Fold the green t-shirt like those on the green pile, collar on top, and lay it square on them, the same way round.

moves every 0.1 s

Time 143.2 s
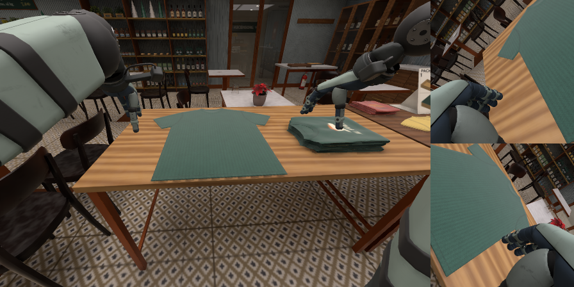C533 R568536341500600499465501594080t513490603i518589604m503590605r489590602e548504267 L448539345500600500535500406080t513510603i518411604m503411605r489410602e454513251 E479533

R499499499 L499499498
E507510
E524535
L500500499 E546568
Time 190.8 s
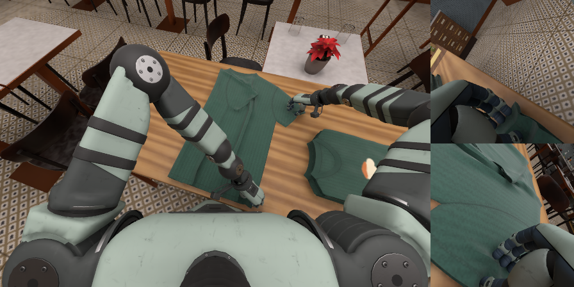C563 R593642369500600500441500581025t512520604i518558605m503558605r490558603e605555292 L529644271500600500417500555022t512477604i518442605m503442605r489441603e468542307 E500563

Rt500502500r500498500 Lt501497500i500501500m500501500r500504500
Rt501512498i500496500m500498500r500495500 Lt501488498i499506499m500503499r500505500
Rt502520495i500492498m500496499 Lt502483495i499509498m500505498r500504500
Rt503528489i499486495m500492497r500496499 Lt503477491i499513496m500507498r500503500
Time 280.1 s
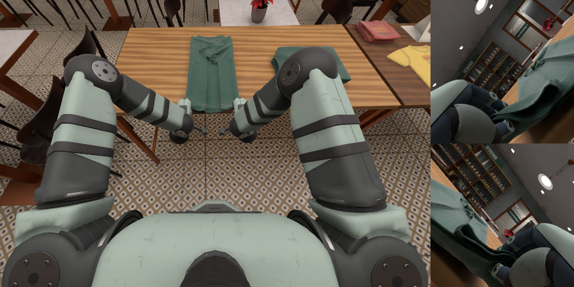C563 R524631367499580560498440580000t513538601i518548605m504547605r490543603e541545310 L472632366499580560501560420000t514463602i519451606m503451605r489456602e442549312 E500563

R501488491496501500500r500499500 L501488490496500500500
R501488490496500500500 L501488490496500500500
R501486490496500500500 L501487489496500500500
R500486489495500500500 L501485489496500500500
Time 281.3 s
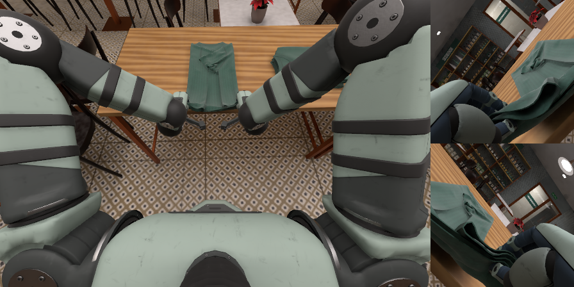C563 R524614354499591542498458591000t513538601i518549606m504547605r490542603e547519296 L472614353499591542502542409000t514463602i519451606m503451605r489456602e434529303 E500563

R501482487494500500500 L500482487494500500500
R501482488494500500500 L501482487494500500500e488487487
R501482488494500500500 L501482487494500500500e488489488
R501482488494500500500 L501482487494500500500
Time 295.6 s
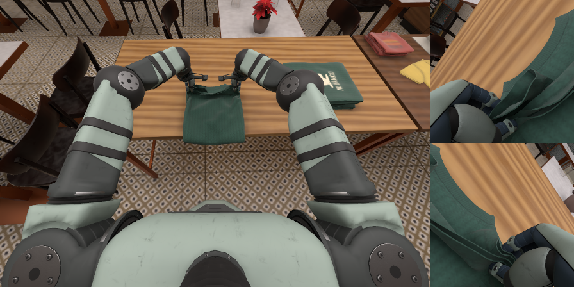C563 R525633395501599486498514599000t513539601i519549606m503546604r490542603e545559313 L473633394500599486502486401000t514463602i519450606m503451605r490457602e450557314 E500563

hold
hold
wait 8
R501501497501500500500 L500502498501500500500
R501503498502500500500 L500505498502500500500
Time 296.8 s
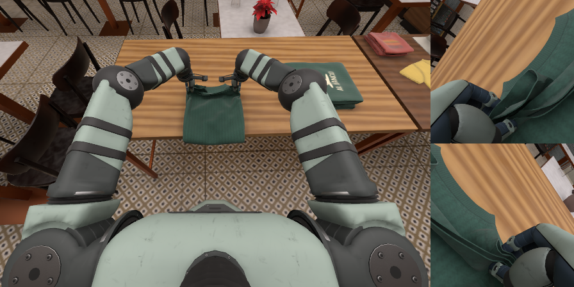C563 R525634394501599487498513599000t513539601i519549606m503546604r490542603e546558313 L473634394500599487502487401000t514463602i519450606m503451605r490457602e450557314 E500563

R500503498502500501500 L500507498502500500500
R500503498502500501500 L500505498503500500500
R501502498503500500500 L500504498
R501501498t504527483 L500502498503500500500
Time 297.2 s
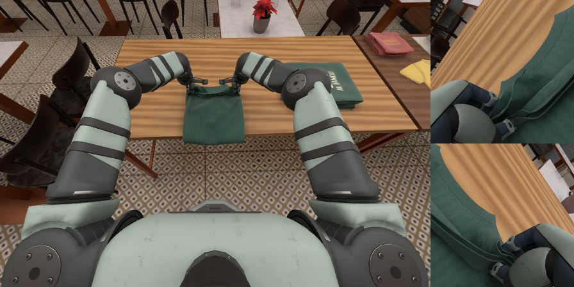C563 R525635395500600491498509600000t513539601i519549606m503546604r490542603e548558313 L473637394500600490502490401000t514463602i519450606m503451605r490457602e448557314 E500563

R500501499502500500500t503520490i498481492m500493497r500502500 L499502500t502478488i498518492m501509495r500499500
R500501501503500500500t500504499i499492497m500498499r500505500 L499501501503500500500t500494498i498508497m500504498r500496500
R500501502504500500500t500489502i500502499m500505500r500506499 L500501502503500500500t498509502i498498500m500497500r500493500
R501500502504500500500t500491502i501499499m501502500r500505500 L500500502504500500500i498500500m500499500r500495500
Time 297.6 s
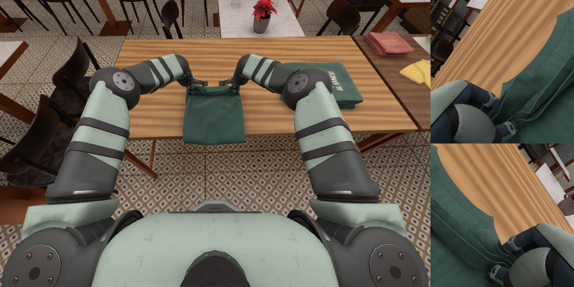C563 R525636396500600495498505600003t513534603i518550605m503549605r490547602e549558313 L473637395500600494502494400005t513467603i518449606m503450605r490452602e447558314 E500563

R501500502505500500500t500488502i500502499m501505500r500507500 L500499502505500500500t498511502i500497500m500496500r500494500e497506501
R500499503506500500500t500493502m500503501r500505500 L500499502506500500500i500499499m500499500r500498500
R500498502506500501500t500494501i500505501m500505501r500506500 L500499502506500500500t500505501i500496500m500496500r500495500
R500498502506500501500t500499500i500503500m500502500r500503500 L499499502506500500500t501500500i500499500m500499500r500498500
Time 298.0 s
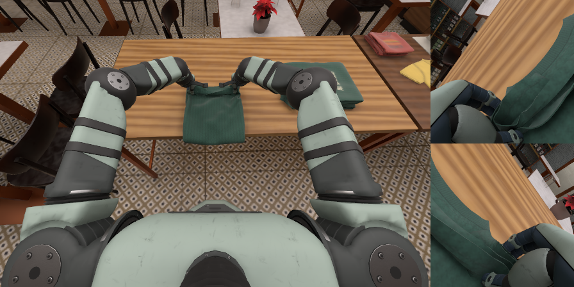C563 R525636398500600503498497600016t513525605i518553605m504553605r490554602e551558313 L473637397500600503502503400016t512476605i517447605m503447605r489447602e445558314 E500563

R500499502506500500500t500497500i500505500m500504500r500505500e504506501 L500499503506500500500t500502500i500496500m500496500r500495500
R500499503506500500500t500500499i500501500m500501500r500501500 L500499503506500500500t500500499i500499500m500499500r500499500
R500499504506500500500t500497500i500503500m500503500r500503500 L500499504506500500500t500503500i500496500m500496500r500496500
R500499505506500501500t500498500i500501500m500501500r500501500 L499499505506500500500t500501500i500499500m500499500r500499500
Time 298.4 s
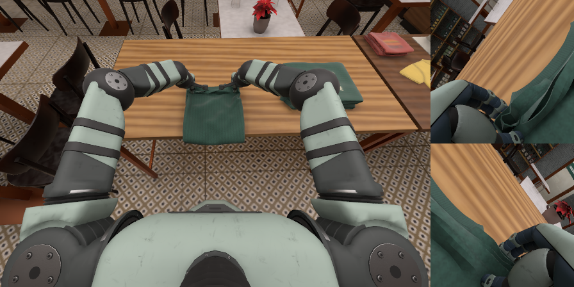C563 R525636400500599512498488599020t513523604i518556605m504556605r490557602e553559313 L473637399500599511502511401021t513477605i518444605m503444605r489443602e444558314 E500563

R500499505506500501500t500496500i500504500m500504500r500504500 L499499506506500500500t500504500i500496500m500496500r500496500
R500499506505500500500t500498500i500501500m500501500r500501500 L499499506506500500500t500501500i500499500m500499500r500499500
R500499506505500500500t500497500i500502500m500503500r500502500 L500498506505500500500t500503500i500497500m500497500r500497500
R499498506505500500500 L500498506505500501500
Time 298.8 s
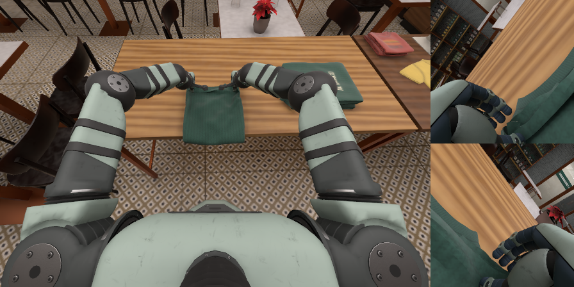C563 R525636404500598519498481598026t513520604i518559605m504559605r490559602e553560314 L472637403500598519502519402026t512480605i518441605m503441605r489440602e444560314 E500563

R500499505505500500500 L500499506505500500500i500499500m500499500r500499500
R500499505506500500500r500501500 L500500505505500500500
R500499505505500500500 L499500505505500500500
R500499505505500501500 L500499505505500500500
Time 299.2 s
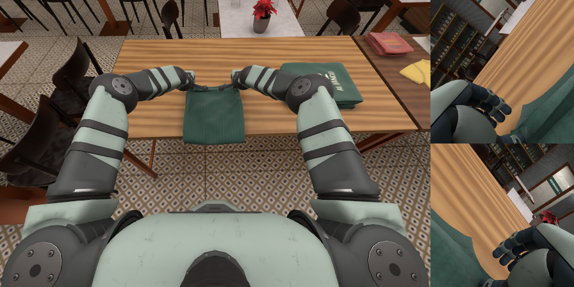C563 R525635407500597526498474597028t512519604i518559605m504560605r490560602e552562314 L472637406500597526502526403028t512481605i518440605m503440605r489440602e444562314 E500563

R500499504504500501500 L500499504504500500500
R500500502503500500500 L500500503503500500500
R500502500 L500502500
R500505498 L500504498
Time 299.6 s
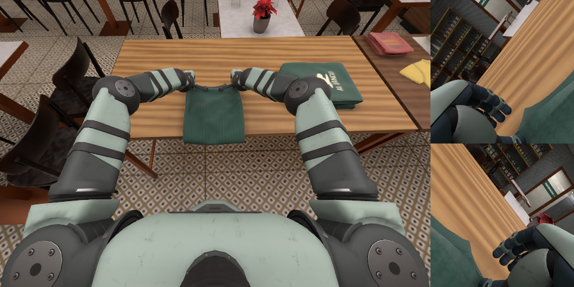C563 R525636408499596529498471596028t512519604i518559605m504560605r490560602e552564314 L472638407500596529502529404028t512481605i518441605m503440605r489440602e445563314 E500563

R501505498 L500505497
R500504497 L500504497
hold
hold
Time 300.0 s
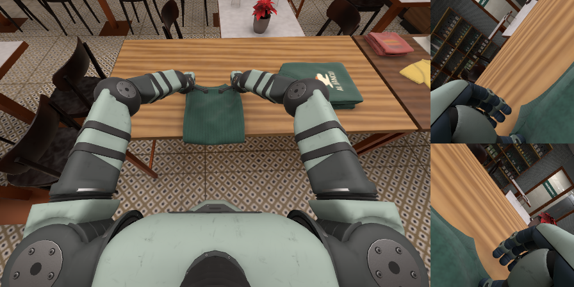C563 R525638408499596529498471596028t512519604i518559605m504560605r490560602e552565314 L472639407500596529502529404027t512481605i518441605m503440605r489440602e445564314 E500563

R501498498 L500498498
R501495498 L500496497
R501491497499500500500 L500492496
R500488495 L500488495499500500500
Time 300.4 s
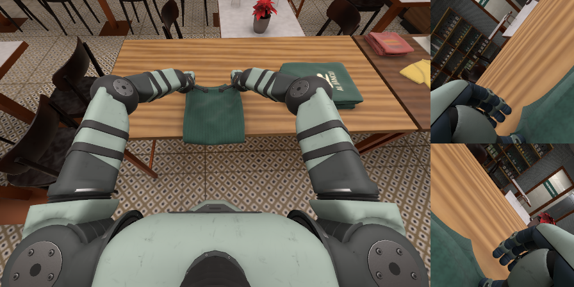C563 R525636407499596529498471596028t513519604i518559605m504560605r490560602e552563314 L472637406500596529502529404027t512481605i518441605m503440605r489440602e444563314 E500563

R500484494499500500500 L500484495
R501481493499500500500 L500480494499500500500
R501478493498500500500 L500478492498500500500
R501478493 L500477492
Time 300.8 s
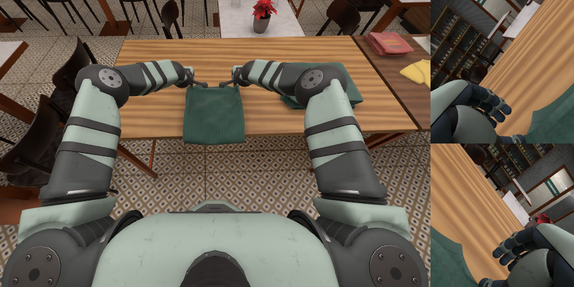C563 R525628405499596527498473596028t512519604i518559605m504560605r490560602e555556313 L472629404500596527502527404028t512481605i518441605m503440605r489440602e442556313 E500563

R500485495499500500500 L500485495499500500500
R500494497
L500499499
hold
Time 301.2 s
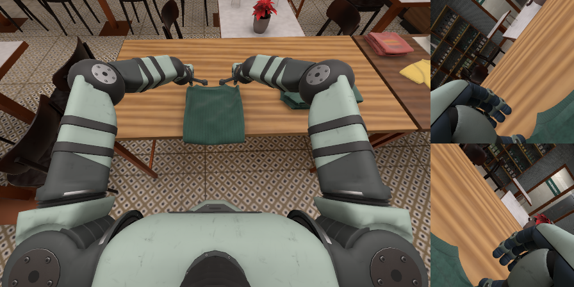C563 R525626404499597526498474597028t512519604i518559605m504560605r490560602e555553312 L472627403500597526502526403028t512481605i518441605m503440605r489440602e441553313 E500563

hold
hold
B496500500
B485499501
